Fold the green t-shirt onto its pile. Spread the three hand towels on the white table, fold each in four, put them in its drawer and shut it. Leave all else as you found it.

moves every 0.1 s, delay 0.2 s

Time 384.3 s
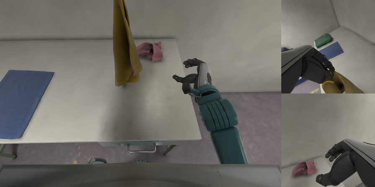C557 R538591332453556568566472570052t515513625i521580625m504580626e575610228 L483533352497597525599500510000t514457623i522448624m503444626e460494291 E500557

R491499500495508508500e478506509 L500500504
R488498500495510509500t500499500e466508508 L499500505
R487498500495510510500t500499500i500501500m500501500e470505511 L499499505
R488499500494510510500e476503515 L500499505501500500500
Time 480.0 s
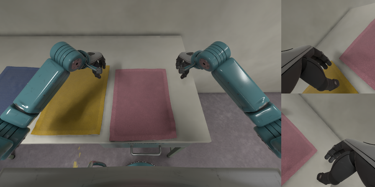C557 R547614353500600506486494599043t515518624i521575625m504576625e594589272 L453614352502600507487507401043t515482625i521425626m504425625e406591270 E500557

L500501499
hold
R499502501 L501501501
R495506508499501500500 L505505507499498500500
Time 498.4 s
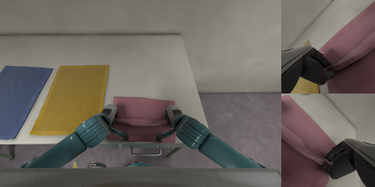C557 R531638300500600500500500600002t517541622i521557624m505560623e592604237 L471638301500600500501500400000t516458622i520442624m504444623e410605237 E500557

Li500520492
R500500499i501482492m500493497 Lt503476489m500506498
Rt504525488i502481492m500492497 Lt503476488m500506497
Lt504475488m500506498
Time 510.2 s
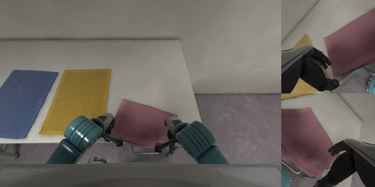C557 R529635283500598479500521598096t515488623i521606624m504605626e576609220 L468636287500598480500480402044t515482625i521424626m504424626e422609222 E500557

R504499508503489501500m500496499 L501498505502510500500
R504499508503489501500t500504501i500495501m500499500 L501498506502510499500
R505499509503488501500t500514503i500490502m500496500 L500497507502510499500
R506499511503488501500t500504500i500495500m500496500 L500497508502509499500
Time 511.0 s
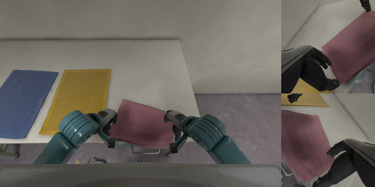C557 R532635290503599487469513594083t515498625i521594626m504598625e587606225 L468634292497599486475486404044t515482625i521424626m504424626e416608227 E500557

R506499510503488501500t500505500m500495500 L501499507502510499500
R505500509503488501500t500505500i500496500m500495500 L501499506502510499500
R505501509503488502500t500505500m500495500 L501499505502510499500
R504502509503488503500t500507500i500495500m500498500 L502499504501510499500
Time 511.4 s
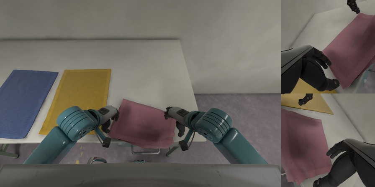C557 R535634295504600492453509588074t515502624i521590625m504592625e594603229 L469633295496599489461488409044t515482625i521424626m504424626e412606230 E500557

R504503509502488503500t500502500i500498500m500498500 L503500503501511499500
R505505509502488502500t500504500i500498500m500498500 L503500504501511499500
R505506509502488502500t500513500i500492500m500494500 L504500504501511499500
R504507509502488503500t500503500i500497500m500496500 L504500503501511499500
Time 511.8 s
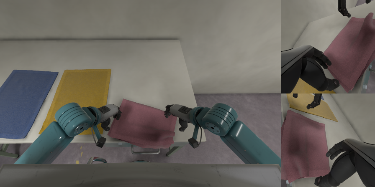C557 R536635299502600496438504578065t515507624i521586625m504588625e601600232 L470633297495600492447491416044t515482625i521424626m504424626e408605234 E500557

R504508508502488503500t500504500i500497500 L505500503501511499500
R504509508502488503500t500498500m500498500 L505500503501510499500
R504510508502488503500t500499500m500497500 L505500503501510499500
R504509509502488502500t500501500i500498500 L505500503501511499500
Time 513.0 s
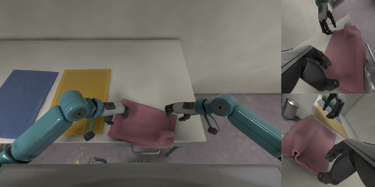C557 R540645309490599503407490536043t515519624i521576625m504578625e611590244 L475633301496600498414496449044t515482625i521424626m504424626e403600245 E500557

hold
Rt500499500
L500500500
R500503500
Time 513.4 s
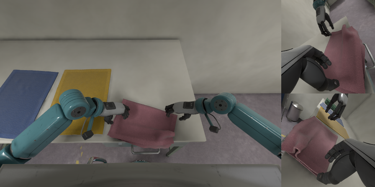C557 R541645309489599503406489532044t515518625i521577626m504576626e611590246 L475633301496600498412496452044t515482625i521424626m504424626e402600246 E500557

R500506500
R500509500
R500510500
R500510500
R500510500
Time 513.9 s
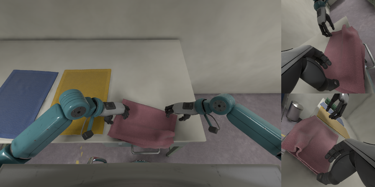C557 R541648309490599503406489532044t515517625i521577626m504576626e610591246 L475633301496600498412496452044t515482625i521424626m504424626e402600246 E500557

R500508500
R500506500
hold
Ri500499500
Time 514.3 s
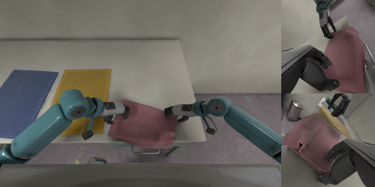C557 R540652309489599503406489532044t515517625i521577626m504576626e609592245 L475633301497600498412496452044t515482625i521424626m504424626e402600246 E500557

R500503499
Ri500499499m499501499
Rt500501500i500498500m499499500
R500503500t500505499i500496499m500498499
R499503500t501510498i500493499m500496499
R498503500t501519497i500488498m500494499
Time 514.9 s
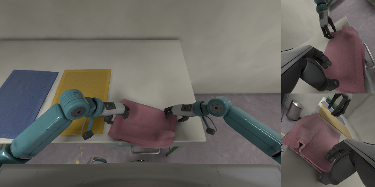C557 R541652309490599503406489532044t515517625i521576625m504576625e609592246 L475633301497600498412496452044t515482625i521424626m504424626e402600246 E500557

R497502500t501519496i500488498m500494499
R498501500t502524493i500484496m500490498
R499501501t502518494i500486496m500491498
R499501501t501509498i500491498
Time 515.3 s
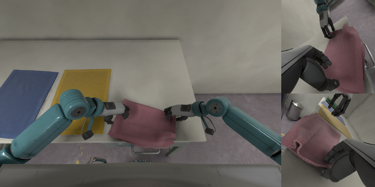C557 R540652309489599503406489532016t516536621i521565624m504569624e608592246 L475633301497600498412496452044t515482625i521424626m504424626e402600246 E500557

R498501501t500502500i499495499m500496500
Rt499499501i499497500m500497501
R498501500t499498501
R498501501t499498502i500499501
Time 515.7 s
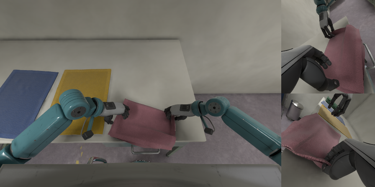C557 R539652310489599503406489532004t517542620i521559623m504562623e608593246 L475633301497600498412496452044t515482625i521424626m504424626e402600246 E500557

R498501501t499499501i500498500m500498500
Rt500501500
R498502500t500503499i500497499m500498500
R498502501t500508497i500494498m501496499
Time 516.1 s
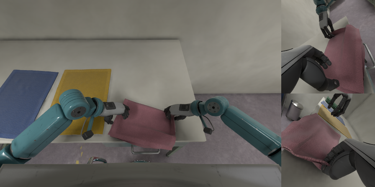C557 R538652310489599503406489532005t516539622i520557624m504561624e607593246 L475633301497600498412496452044t515482625i521424626m504424626e402600246 E500557

R498501501t501512496i500492498m501495499
R498501501t502520491i500487495m501493497
R497502501t502522490i499486494m500492497
Rt502523489i499485493m500492497
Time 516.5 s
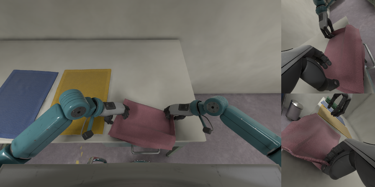C557 R538652310489599503406489532002t517540622i521556623m504559624e607593247 L475633301497600498412496452044t515482625i521424626m504424626e402600246 E500557

R498501500
R498501501t502523489i499484493m500492497
hold
Rt502523489i500483493
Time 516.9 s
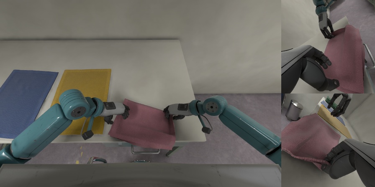C557 R537652310489599504406489532000t517541622i521556624m504556623e606594247 L475633301497600498412496452044t515482625i521424626m504424626e402600246 E500557

R499502500m501492497
Rt503524489
Ri497483493
Rm501492497
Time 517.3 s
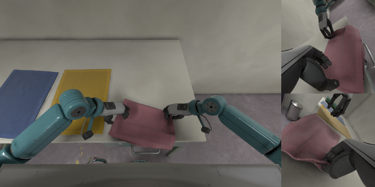C557 R536652311489599504406489532000t518541622i524555624m504555623e606594247 L475633301497600498412496452044t515482625i521424626m504424626e402600246 E500557

Rt501525488i496483492
Ri497482492
Rm500492496
hold
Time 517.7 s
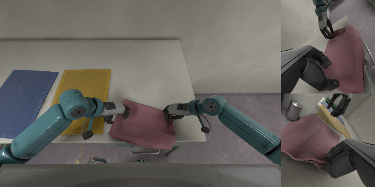C557 R536652311489599504406489532000t518541622i524555624m505554624e606594247 L475633301497600498412496452044t515482625i521424626m504424626e402600246 E500557

Rt502526487i499481491m500491496
hold
hold
hold
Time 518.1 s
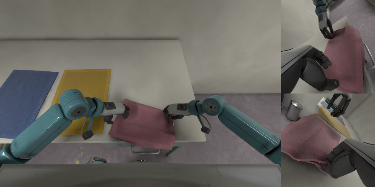C557 R536652311489599504406489532000t515541622i518555624m504555624e606594247 L475633301497600498412496452044t515482625i521424626m504424626e402600246 E500557

R501502501500499499500
R500500505499497498500
R500497509499496498500
R500496513499495498500
R500495514499495497500
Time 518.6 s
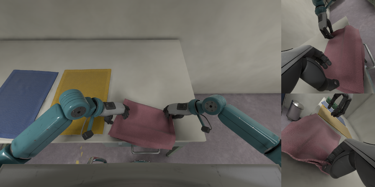C557 R536652311490599503405490530000t514541622i517555624m504555625e606594249 L475633301497600498412496452044t515482625i521424626m504424626e402600246 E500557

R500496516500495497500
R500498517500494498500
R502500519499494498500
R503500521500494498500
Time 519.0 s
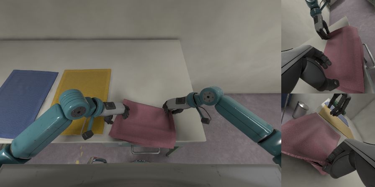C557 R536650317494600502403494523000t514541622i517555624m504554624e603593255 L475633301496600498412496452044t515482625i521424626m504424626e402600246 E500557

R504500522500494498500
R504500521500493498500
R504500520500494498500
R504500518500494498500
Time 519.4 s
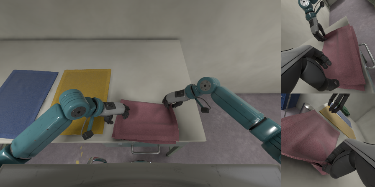C557 R537650325496600500401496514000t514541622i517555624m504554624e598592264 L475633301496600498412496452044t515482625i521424626m504424626e402600246 E500557

R503500515500494498500
R503500511500494498500
R501500506
R501500502500499499500
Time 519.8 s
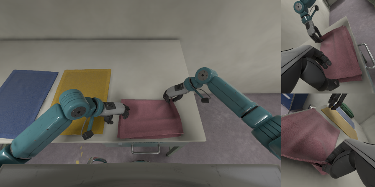C557 R539650332499600500400499506000t514541622i517555624m504554624e593590272 L475633301496600498412496452044t515482625i521424626m504424626e402600246 E500557

hold
R500500500
L502500500500501500500t500501500i500499500m500499500
L510500499500504500500
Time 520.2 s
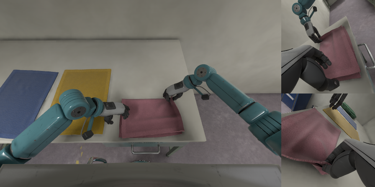C557 R540650334500600500400500502000t514541622i517555624m504554624e592589274 L475633301497600498412496452044t515482625i521424626m504424626e402600246 E500557

L521501499499508501500t500502500i500498500m500498500
L529501499499510502500
L534501498500511502500t500502500i500498500
L537502497500511501500
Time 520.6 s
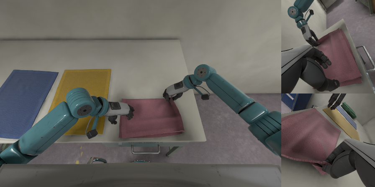C557 R540650334500600500400500502000t514541622i517555624m504554624e592589274 L481633300495600498409495460046t515483625i521422626m504422626e405601249 E500557

L540502498499510501500t500502500i500498500m500499500
L541502498499510501500i500499500
L542502499500510501500t500502500i500499500m500498500
L542502499500509501500
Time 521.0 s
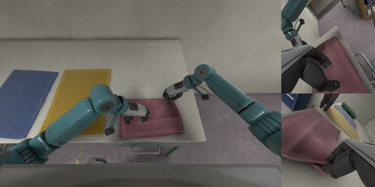C557 R539650334500600500400500502000t514541622i517555624m504554624e592589274 L497634300493600498404492474050t515485625i521421626m504421626e417603258 E500557

L543503499500508501500
L547505500500507501500
L551507500500506501500
L553508500500505500500e544490513
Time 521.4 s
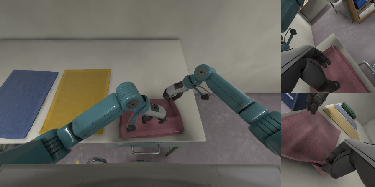C557 R539650334500600500400500502000t514541622i517555624m504554624e592589274 L515636299490600499401490487052t515487625i521420626m504420626e433603265 E500557

L551509499500505500500e538483519
L544510500500505500500e530479522
L534511500500505500500e524480520
L521512500e516487512
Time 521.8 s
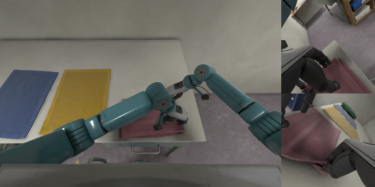C557 R539650334500600500400500502000t514541622i517555624m504554624e592589274 L536639299488599499401488495052t515487625i521420626m504419626e451598272 E500557

L511513500501502499500e508493506
L505514500e503495504
L502515500500500500500e501495505
L501515500e501496504
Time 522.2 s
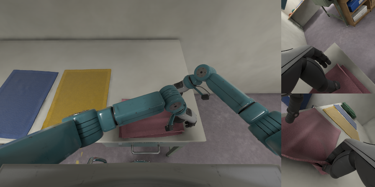C557 R539650334500600500400500502000t514541622i517555624m504554624e592589274 L545645299488599500401488500052t515487625i521420626m504419626e459592278 E500557

L501514500e502498502
L501511501e502498501
L501509500e501498502
L501505500
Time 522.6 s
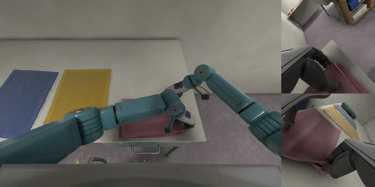C557 R539650334500600500400500502000t514541622i517555624m504554624e592589274 L545651299488599500401488499052t515487625i521420626m504419626e460590280 E500557

hold
L499503500500500500500i500498500
hold
Lt500499500i499500500m500500499
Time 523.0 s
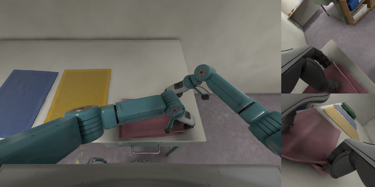C557 R540650334500600500400500502000t514541622i517555624m504554624e592589274 L546652300489599500401489499052t515487625i521421625m504420625e460589280 E500557

Lt500494500i500503500m500502500
L498502500t501488498i500507499m500504499e499497504
L497502500t501478496i500513498m500507499e497495506
L496502500t502470492i499520496m500511498e497496505
L497501500t502477494m500510499
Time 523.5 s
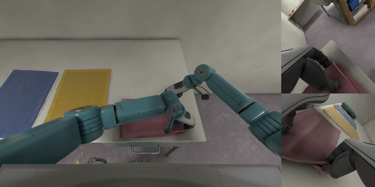C557 R539650334500600500400500502000t514541622i517555624m504554624e592589274 L546652299489599500401489499045t515483624i521423625m504422625e460589281 E500557

L498500500t501489497i500509498m500508499
L498500500t500500501i500503500m500504500
L498501500t500502502i500502501
L498501500t499505502i500499501m500500501
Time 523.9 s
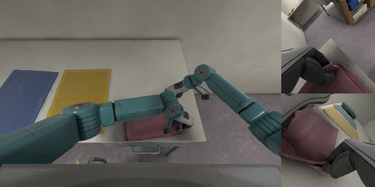C557 R540650334500600500400500502000t514541622i517555624m504554624e592589274 L544653300488599500401488499009t516460619i520439622m504432623e459588282 E500557

L497501500t499509503i500496501m500499501
L497501500t499512503i501494501m500498501
L497501500t499508502i501497501m500500501
Lt500501501m500499501
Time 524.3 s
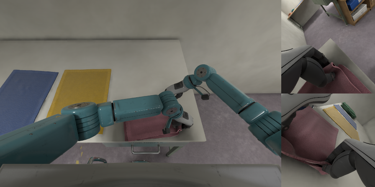C557 R539650334500600500400500502000t514541622i517555624m504554624e592589274 L544652299489599500401489499013t516464622i521438624m504434624e458588282 E500557

L497501500t501492499i500505500m500502500
Lt502483495i499511497m500505498
L498501500t503474490i499517494m500509496
L498501500t503476490i499516494m500509497
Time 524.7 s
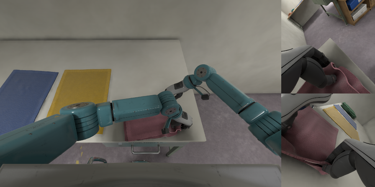C557 R539650334500600500400500502000t514541622i517555624m504554624e592589274 L543652299488599500401488499019t515468623i521435625m504433625e457589282 E500557

L497501500
Lt502480491i499514495m500506499
L497502500t503479490i499516494m501506498
L497502500i499517494m501507498
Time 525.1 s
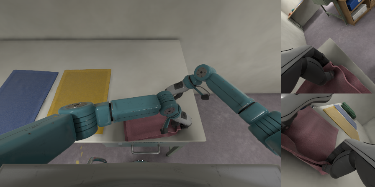C557 R539650334500600500400500502000t514541622i517555624m504554624e592589274 L542652299489599500401489499002t516458621i521441623m504440623e456589283 E500557

L497502500t503479490e497497504
L497503500t503478489i500518493m500507497e497497505
L496503501t503477489m500507497e497499502
L497503500i499518493
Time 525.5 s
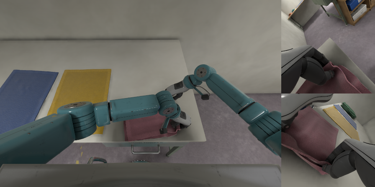C557 R539650334500600500400500502000t514541622i517555624m504554624e592589274 L541652299489599500401489499001t516457621i520441624m505442623e455588283 E500557

hold
hold
Lt502476488i498518492m500508497
hold
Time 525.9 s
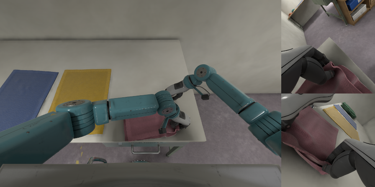C557 R540650334500600500400500502000t514541622i517555624m504554624e592589274 L541652299489599500401489499000t517457622i523442624m504442624e454588284 E500557

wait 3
R499496500 L498495500500500499500
R498490501500499500500 L496488500
R496486501 L495482500500500498500i497519492
R495484501500499500500 L495479500500500497500
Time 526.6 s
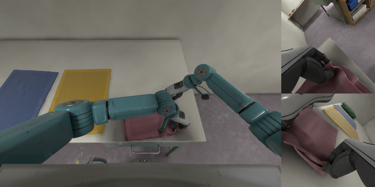C557 R539649334500600500400500502000t514541622i517555624m504554624e592589274 L540651299489599500401489499000t517457622i523442624m503443624e453588284 E500557

R494482501 L494478499
R492481500500499500500 L491479499500500498500t502476488m501508497
R488480500 L487478499499500498500
R484478501 L483477500499500498500t502475488
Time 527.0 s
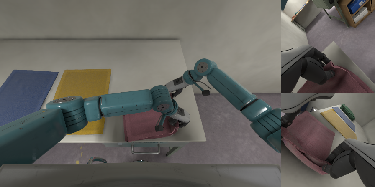C557 R537642335500600500400500500000t514541622i517555624m504554624e593588275 L538642299493600500400493499000t517457622i524442625m504443624e448587286 E500557

R480480501 L480480500500500498500
R479483500 L478484500500500498500
R478487500 L477488499i496520491
R477490500 L477490499500500499500m501509496
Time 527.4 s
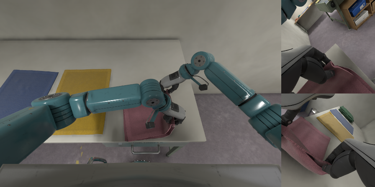C557 R530633335500600500400500500000t514541622i517555624m504554624e592586278 L530633299496600500400496499000t517457622i524442625m504443624e439585288 E500557

R477492500 L477492500500500498500
R477493500 L477494500t501475487i491516493
R480495500 L480495500499500499500
R485497500 L485496500
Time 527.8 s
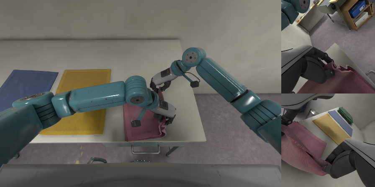C557 R520629335500600500400500500000t514541622i517555624m504554624e587586281 L520629299499600501400499499000t518456622i529446624m505444624e428584288 E500557

R492498500 L492498500i496519492
L497499500500501500500i497519491
hold
L500500500500500500500i493518492m500509496
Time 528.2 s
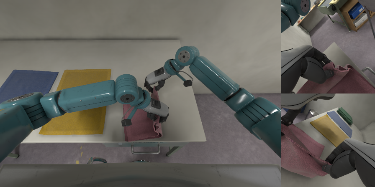C557 R515628335501600500400501500000t514541622i517555624m504554624e583586283 L515628299499600500400499499000t516456622i526444625m504444624e422584287 E500557

Lt503475487i492517492
hold
hold
Lt507476488i500520491
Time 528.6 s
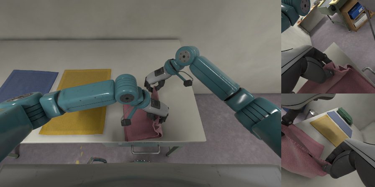C557 R515628335500600500400500500000t514541622i517555624m504554624e583586283 L515627299500600500400500500000t514455622i522444625m504444624e421583287 E500557

Lt507476488
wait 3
R494499498500499500500 L498500498500499500500
R489499496500497500500 L495499497500497500500t507475488
R484499494500497500500 L492499496500496500500
R482499493500497500500 L491499495500497500500m502510496
